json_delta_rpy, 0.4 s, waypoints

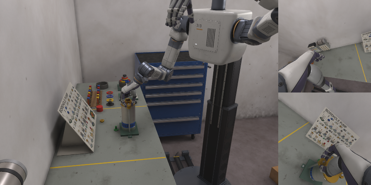R 487 -217 1004, 0 1 -100, 85 -52 -1, 20, tips 15 29 124, 24 64 126, 6 63 125, -10 41 56, -22 41 51. L 530 192 1496, 0 0 -100, -100 0 0, 96, tips 15 12 123, 21 -106 124, 4 -106 125, -13 -107 122, -28 -104 102. Base. Camera 1175 795 1589, -56 -74 -39, -80 61 -1

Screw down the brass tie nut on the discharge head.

{"right": {"position": {"x": 0.7, "y": -0.2, "z": 0.9}, "rotation": {"roll": -0.6, "pitch": 0.1, "yaw": -16.0}, "grip": 0.23, "thumb": {"thumb_x": -0.3, "thumb_y": -2.1, "thumb_z": 0.1}, "index": {"index_x": 0.0, "index_y": 2.1, "index_z": 0.0}, "middle": {"middle_x": 0.8, "middle_y": 2.1, "middle_z": 0.0}, "ring": {"ring_x": 0.0, "ring_y": 0.1, "ring_z": 0.7}, "little": {"little_x": 0.0, "little_y": 0.1, "little_z": 0.7}}, "left": {"position": {"x": 0.1, "y": -0.7, "z": 0.1}}, "base": {"forward": 0.0, "left": 0.1, "turn_left": 0.0}}
